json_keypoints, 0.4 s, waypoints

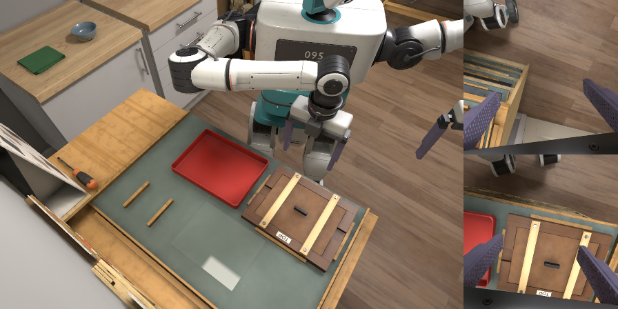R 361 26 162, 0 0 -100, 35 94 0, 114. L 317 370 183, 0 0 -100, 0 100 0, 128. Base. Camera 851 -60 798, -57 -14 -81, -21 98 -2
{"right": {"points": [360.2, 25.9, 281.6, 337.5, -36.5, 161.4, 383.9, 88.8, 161.8]}, "left": {"points": [317.3, 369.8, 302.7, 317.3, 443.7, 182.7, 317.4, 295.7, 182.7]}, "base": [0.0, 0.0, 0.000]}

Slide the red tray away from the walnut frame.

{"right": {"points": [345.7, -20.8, 277.6, 289.6, -53.9, 157.7, 401.5, 12.3, 157.6]}, "left": {"points": [317.3, 369.7, 302.8, 317.3, 443.7, 182.8, 317.4, 295.7, 182.8]}, "base": [-0.1, 0.1, 0.000]}
